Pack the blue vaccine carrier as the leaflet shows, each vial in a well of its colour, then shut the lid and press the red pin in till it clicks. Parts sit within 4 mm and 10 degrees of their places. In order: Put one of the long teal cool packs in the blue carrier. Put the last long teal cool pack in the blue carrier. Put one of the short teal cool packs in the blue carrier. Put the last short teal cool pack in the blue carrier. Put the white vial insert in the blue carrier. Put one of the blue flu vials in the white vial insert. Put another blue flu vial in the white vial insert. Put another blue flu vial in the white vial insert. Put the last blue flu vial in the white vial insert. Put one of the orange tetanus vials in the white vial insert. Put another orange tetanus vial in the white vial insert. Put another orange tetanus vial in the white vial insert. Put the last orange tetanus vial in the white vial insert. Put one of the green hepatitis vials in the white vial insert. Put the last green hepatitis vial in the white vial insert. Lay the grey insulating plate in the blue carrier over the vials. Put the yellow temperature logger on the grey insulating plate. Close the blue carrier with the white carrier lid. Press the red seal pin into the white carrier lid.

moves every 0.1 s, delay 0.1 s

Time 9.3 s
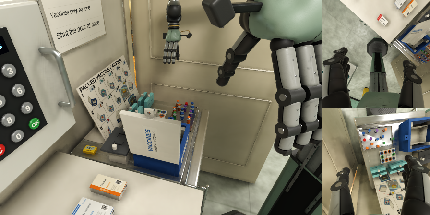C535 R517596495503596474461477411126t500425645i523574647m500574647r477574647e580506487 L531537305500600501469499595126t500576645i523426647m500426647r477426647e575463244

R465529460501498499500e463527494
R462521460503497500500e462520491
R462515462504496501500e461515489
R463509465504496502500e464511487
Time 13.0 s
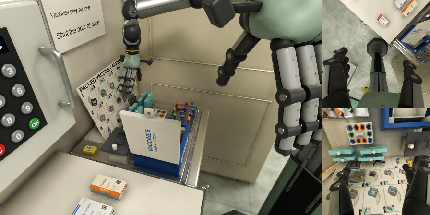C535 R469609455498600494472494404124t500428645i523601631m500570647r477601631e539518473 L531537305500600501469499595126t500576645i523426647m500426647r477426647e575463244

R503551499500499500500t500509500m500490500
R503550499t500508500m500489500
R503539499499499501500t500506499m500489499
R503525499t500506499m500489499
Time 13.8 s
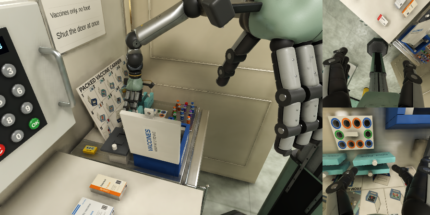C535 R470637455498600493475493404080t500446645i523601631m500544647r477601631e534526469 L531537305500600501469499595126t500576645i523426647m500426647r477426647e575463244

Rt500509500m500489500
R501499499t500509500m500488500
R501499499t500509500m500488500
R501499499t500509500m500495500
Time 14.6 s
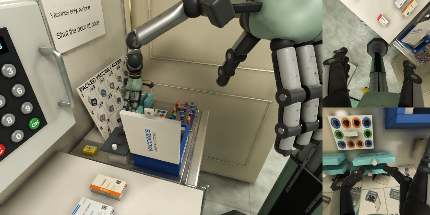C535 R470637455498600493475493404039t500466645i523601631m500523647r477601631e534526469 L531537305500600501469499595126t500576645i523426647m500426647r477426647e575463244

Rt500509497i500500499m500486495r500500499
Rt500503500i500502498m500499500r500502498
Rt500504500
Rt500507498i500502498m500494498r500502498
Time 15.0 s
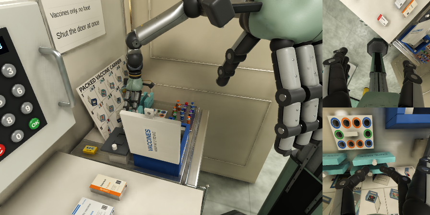C535 R470637455498600493475493404022t500475644i523599632m500514645r477599632e534526469 L531537305500600501469499595126t500576645i523426647m500426647r477426647e575463244

Rt500502500i500504496m500503501r500504496
Rm500504501
Ri500503498r500503498
hold
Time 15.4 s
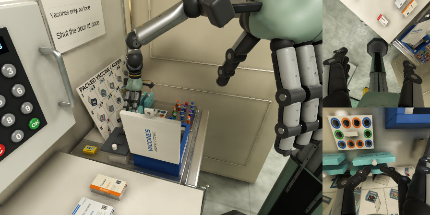C535 R470637455498600493475493404022t500478644i523599632m500518646r477599632e534526469 L531537305500600501469499595126t500576645i523426647m500426647r477426647e575463244

Ri500503497r500503497
Ri500502498r500502498
hold
hold
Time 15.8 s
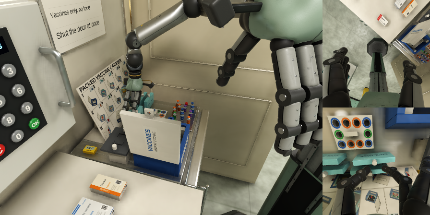C535 R470637455498600493475493404026t500477645i523602629m500521647r477602629e534526469 L531537305500600501469499595126t500576645i523426647m500426647r477426647e575463244

R501504500501500500500
R501510501e492501493
R501515501
R501515500
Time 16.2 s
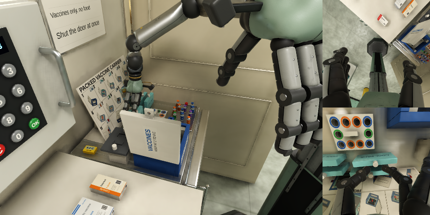C535 R470640456498600494475494404026t500477645i523602629m500521647r477602629e533526467 L531537305500600501469499595126t500576645i523426647m500426647r477426647e575463244

R502514500501500500500
R502510499t500501500m500498500
R502505499t500505500m500495500
R501502500t500508500
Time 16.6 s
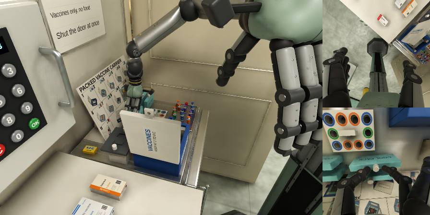C535 R470646456499600495475494403024t500478645i523602629m500520647r477602629e531529465 L531537305500600501469499595126t500576645i523426647m500426647r477426647e575463244

Rt500504500m500495500
Rt500504500m500495500
Rt500501500m500498499
R502499499t500506498i500498502m500491496r500498502
Rt500511496i500494505m500483493r500494505
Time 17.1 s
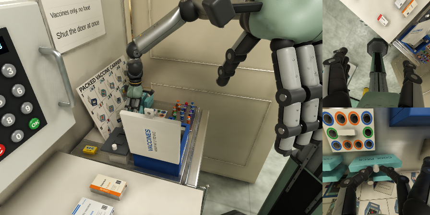C535 R469646456498600495475494403014t500483645i523602629m500515647r477602629e531529465 L531537305500600501469499595126t500576645i523426647m500426647r477426647e575463244

Rt500514494m500479490
Ri500494505m500480491r500494505
Rt500514495i500494505m500480491r500494505
R501496500i500493505r500493505
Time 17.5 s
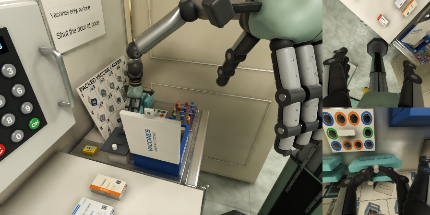C535 R470647456498600495475494403010t500485644i523596635m500513646r477596635e531529465 L531537305500600501469499595126t500576645i523426647m500426647r477426647e575463244

R501488500i500493505r500493505
R501477499t500513494
R503464496i500495503r500495503
R505454490
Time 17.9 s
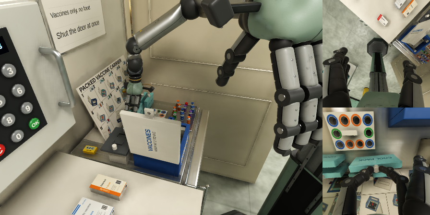C535 R470640456498600495475494403010t500486644i523589640m500513646r477589640e532527467 L531537305500600501469499595126t500576645i523426647m500426647r477426647e575463244

R511456477499501500500
R518464464i500497502m500479490r500497502
R522475454499501500500
R524481448498502500500
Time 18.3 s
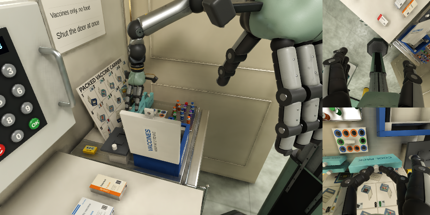C535 R475624444498600493474493404010t500486644i523585642m500513646r477585642e539522472 L531537305500600501469499595126t500576645i523426647m500426647r477426647e575463244

R525484447497502500500
R525485447497501500500i500501499r500501499e494496497
R524486449498501500500e489496493
R523489453498501500500e488497492
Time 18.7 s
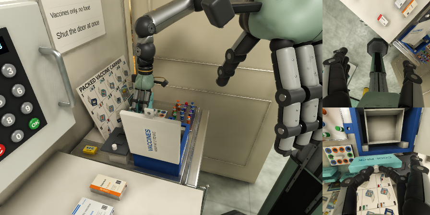C535 R485617420497599490471490405010t500486644i523584643m500513646r477584643e539521473 L531537305500600501469499595126t500576645i523426647m500426647r477426647e575463244

R516502469498501500500i500498501r500498501
R508512485
R504511495
hold
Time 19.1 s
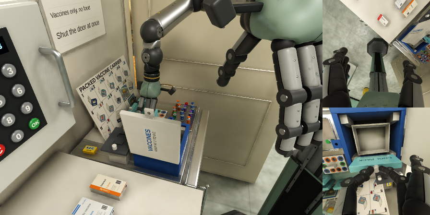C535 R490620409497599489470489405010t500486644i523583643m500513646r477583643e536521470 L531537305500600501469499595126t500576645i523426647m500426647r477426647e575463244

Ri500498501r500498501
hold
hold
hold
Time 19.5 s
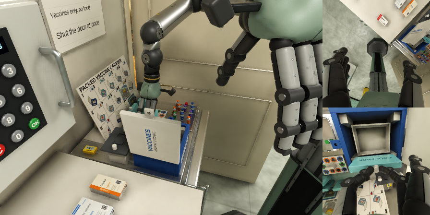C535 R490620409497599489470488405010t500486644i523581644m500513646r477581644e535521470 L531537305500600501469499595126t500576645i523426647m500426647r477426647e575463244

hold
hold
R499502499
R497505499499500500500
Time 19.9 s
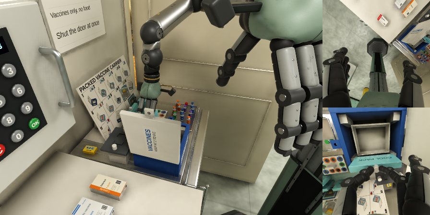C535 R490620409497599489470488405010t500486644i523581644m500513646r477581644e535521470 L531537305500600501469499595126t500576645i523426647m500426647r477426647e575463244

R497506499
R498505499
R499503499
R501503501
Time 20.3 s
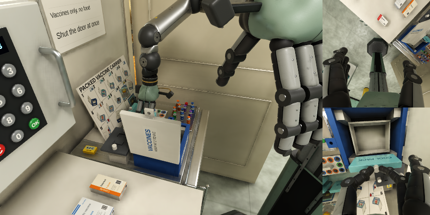C535 R488623409497599488470487405010t500486644i523581644m500513646r477581644e534522469 L531537305500600501469499595126t500576645i523426647m500426647r477426647e575463244

R502503501
R501504501
R500507500501500500500
R500510498502500500500
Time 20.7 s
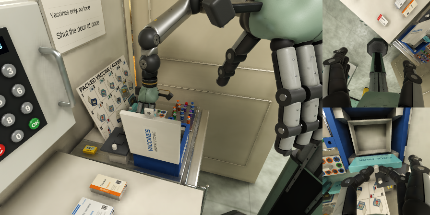C535 R488626410497599488470488405010t500486644i523581644m500513646r477581644e534523469 L531537305500600501469499595126t500576645i523426647m500426647r477426647e575463244

R500514497
R501517498501500500500
R502519498502500500500
R502520498
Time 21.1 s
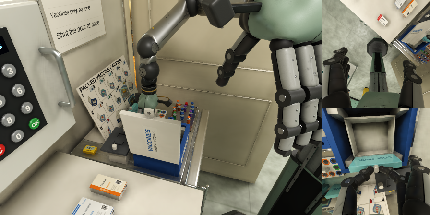C535 R487633409497600490470490405010t500486644i523581644m500513646r477581644e531525466 L531537305500600501469499595126t500576645i523426647m500426647r477426647e575463244

R501517498499500500500
R501513499498500501500
R502510498496500501500
R502508499495500502500e502500502
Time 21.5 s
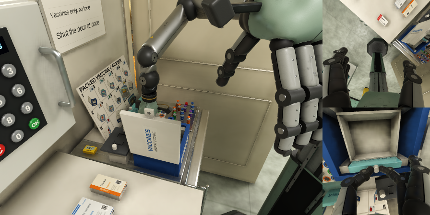C535 R487641409497599489470489405010t500486644i523581644m500513646r477581644e529528464 L531537305500600501469499595126t500576645i523426647m500426647r477426647e575463244

Re501499501
R501499499
hold
hold
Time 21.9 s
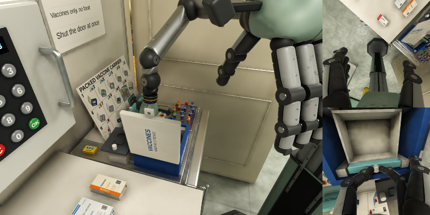C535 R487643409496599486470485406010t500486644i523581644m500513646r477581644e530528465 L531537305500600501469499595126t500576645i523426647m500426647r477426647e575463244

R501499499t500510496i500499500m500484494r500499500
R501500499t500503499i500499500m500495498
Rt500499500i500501500m500500499r500501500
Ri500501500m500500499r500501500
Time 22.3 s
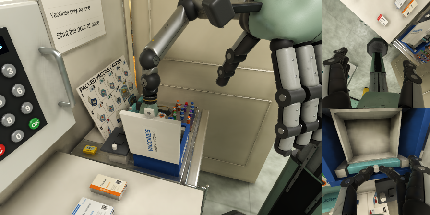C535 R487643408495599486470485406011t500485644i523580644m500514647r477580644e530528465 L531537305500600501469499595126t500576645i523426647m500426647r477426647e575463244

Rt500499500m500501500
Rt500499500
Rt500497500m500503500
Rt500496500m500503500
Rt500496500
R502497500
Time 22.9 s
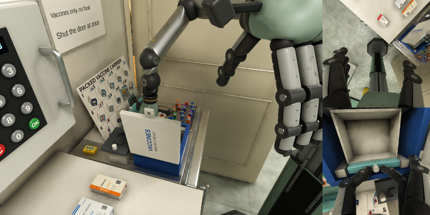C535 R487643408495599486471485406018t500481644i523581644m500517646r477581644e530528465 L531537305500600501469499595126t500576645i523426647m500426647r477426647e575463244

R501490501
R498483505i500509495m500502500r500509495
R490482520501500499500t500498500i500512493m500503500r500512493
R483486535502500499500i500511493r500511493
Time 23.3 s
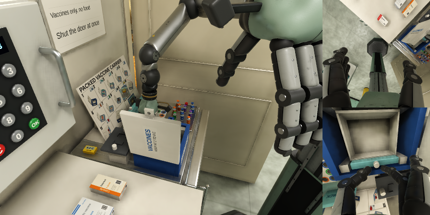C535 R486638411496599486471485406022t500479644i523586642m500519646r477586642e531527466 L531537305500600501469499595126t500576645i523426647m500426647r477426647e575463244

R478491545502500499500i500507495r500507495
R476495549503500499500i500504497r500504497
R476496550i500504497r500504497
R476496550503500500500i500504497r500504497e497496497
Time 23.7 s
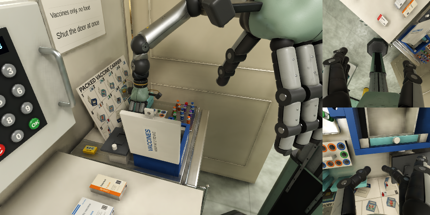C535 R476635431497599489470488405025t500478645i523594636m500521647r477594636e534525469 L531537306500600501469499595126t500576645i523426647m500426647r477426647e575463244

R477496549503500500500i500504496r500504496
R476496549503500500500i500504496r500504496
R478500547503500499500i500504497r500504497
R480505542i500506494r500506494
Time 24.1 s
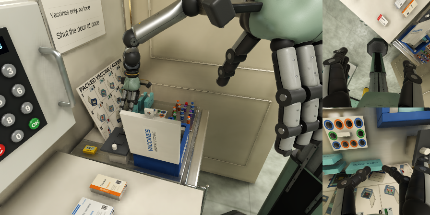C535 R466634453498600492470492405026t500478645i523596635m500521647r477596635e532525467 L531537305500600501469499595126t500576645i523426647m500426647r477426647e575463244

R488512525502500500500
R496516510i500504496r500504496
R501510501i500502498
hold
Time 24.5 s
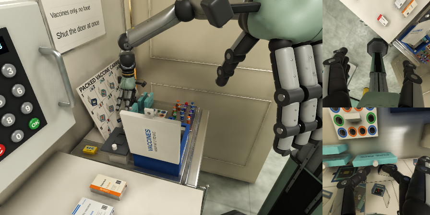C535 R461640463499600493470493405026t500478645i523598633m500521647r477598633e527528461 L531537305500600501469499595126t500576645i523426647m500426647r477426647e575463244

R502498499i500502498
hold
hold
Rr500504497
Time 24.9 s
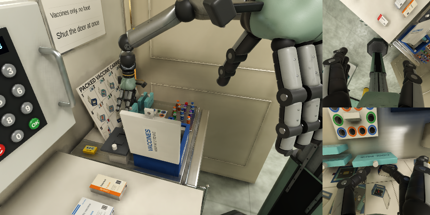C535 R461640463498600494470494405026t500478645i523596635m500521647r477597634e526529461 L531537305500600501469499595126t500576645i523426647m500426647r477426647e575463244

hold
hold
Rr500504496
hold
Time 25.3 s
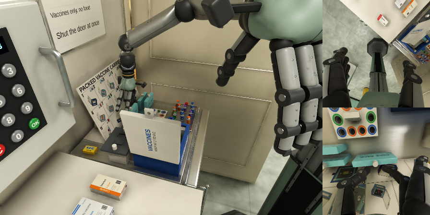C535 R461640463499600494470494405026t500478645i523595635m500521647r477600632e526529461 L531537305500600501469499595126t500576645i523426647m500426647r477426647e575463244

Rr500504497
R502500499r500503498
R501506500r500503497
R501511500
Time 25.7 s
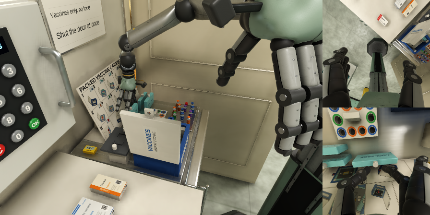C535 R461640463498600494470494405026t500478645i523595635m500521647r477602630e526529461 L531537305500600501469499595126t500576645i523426647m500426647r477426647e575463244

R501513499500500501500
R502512498t500501500i500507494m500498500
R502507499t500504500m500495500
hold
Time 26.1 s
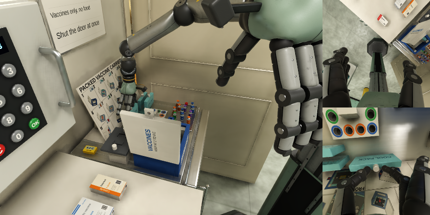C535 R461646463498600494470494405024t500478645i523597634m500520647r477600632e525532459 L531537305500600501469499595126t500576645i523426647m500426647r477426647e575463244

Rt500504500m500495500
Rt500504500m500495500
R501499499t500504500m500495500
Rt500504501m500499500
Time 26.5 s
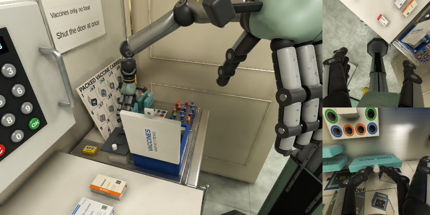C535 R461646463498600494470493405015t500483644i523600632m500515647r477600632e525533459 L531537305500600501469499595126t500576645i523426647m500426647r477426647e575463244

Rt500499500m500498499
Rt500504498i500501499m500490496r500502498
Rt500510496i500498501m500481492r500499501
Rt500514494i500495504m500477489r500495504
R502497500i500494505m500479490r500494505
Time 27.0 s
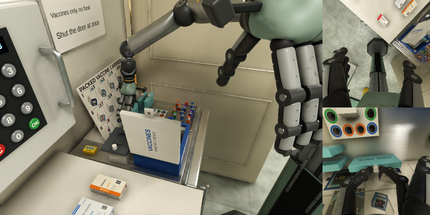C535 R461646463498600494470494405010t500484644i523597634m500512646r477598633e525533459 L531537305500600501469499595126t500576645i523426647m500426647r477426647e575463244

R502489500i500495503m500479490r500493505
R501477499i500497502
R501464498i500498502r500496503e504479507
R504455496501500500500i500495503r500495503e507478511
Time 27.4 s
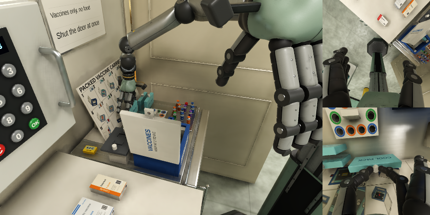C535 R461640463498600494470493405010t500484644i523590639m500512646r477591639e527530461 L531537306500600501469499595126t500576645i523426647m500426647r477426647e575463244

R512453488i500497502e516480516
R522459479500500500500i500499500r500498501e522485520
R531473468499500500500r500497501e523491519
R538485461499500500500e524496516
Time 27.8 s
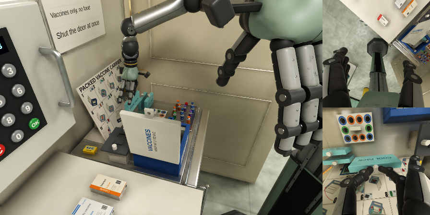C535 R467623456497600494470493405010t500484644i523584643m500512646r477587641e534521469 L531537305500600501469499595126t500576645i523426647m500426647r477426647e575463244

R540491457498500500500t500514494r500496502
R540493456r500495503
R540493456
R541493455498500500500
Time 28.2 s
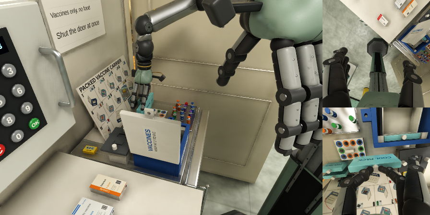C535 R484620437497600493470492405010t500485644i523583643m500512646r477581644e544520476 L531537305500600501469499595126t500576645i523426647m500426647r477426647e575463244

R541493456
R543493456
R542492457498499500500
R542492457
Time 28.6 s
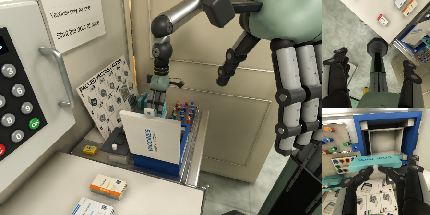C535 R501617418496600491470491405010t500485644i523583643m500512646r477579645e547521477 L531537305500600501469499595126t500576645i523426647m500426647r477426647e575463244

R540495459498500499500e484498492
R537498462e481498488
R524507475499500500500e484501490
R512514488
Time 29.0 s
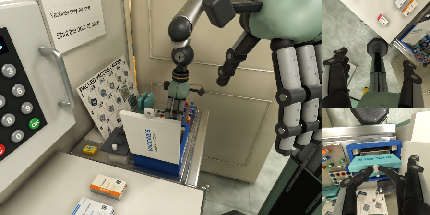C535 R517616401496599489471489405010t500485644i523583643m500512646r477579645e542521474 L531537305500600501469499595126t500576645i523426647m500426647r477426647e575463244

R504510496
hold
hold
hold
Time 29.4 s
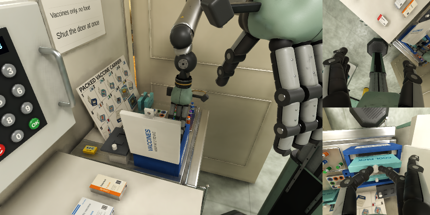C535 R518620400496599489470488405010t500485644i523583643m500512646r477579645e539522472 L531537306500600501469499595126t500576645i523426647m500426647r477426647e575463245

hold
hold
hold
hold
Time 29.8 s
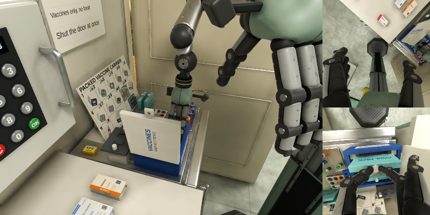C535 R518620399496599489470488405010t500485644i523583643m500512646r477579645e539522473 L531537305500600501469499595126t500576645i523426647m500426647r477426647e575463244

hold
R504502498499500500500
R505505497
R505506497
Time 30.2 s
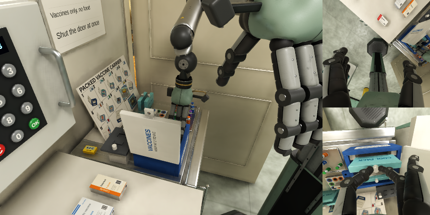C535 R519621399497599488470488405010t500485644i523583643m500512646r477579645e539522473 L531537305500600501469499595126t500576645i523426647m500426647r477426647e575463244

R504505497499500501500
R503504499
R502503500
R503504501
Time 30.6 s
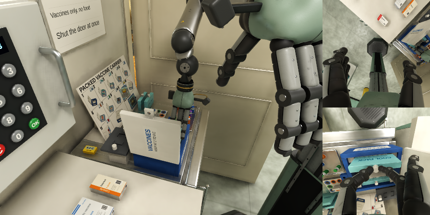C535 R520624399496599487471487405010t500485644i523583643m500512646r477579645e539523473 L531537305500600501469499595126t500576645i523426647m500426647r477426647e575463244

R503505501501500500500
R503507499
R502510497502500500500
R502514497502500499500
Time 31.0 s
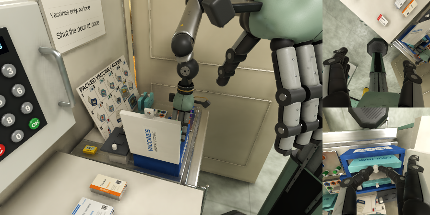C535 R520627399496599488471488405010t500485644i523583643m500512646r477579645e539524472 L531537305500600501469499595126t500576645i523426647m500426647r477426647e575463244

R501517497
R501519497501500500500
R502520498501500500500
R501517499
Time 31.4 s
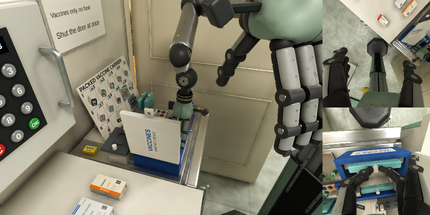C535 R520636398497600491471490405010t500485644i523583643m500512646r477579645e534527468 L531537305500600501469499595126t500576645i523426647m500426647r477426647e575463244

R501513499498500501500
R501510499496500502500
R501508500495500502500
R501504499
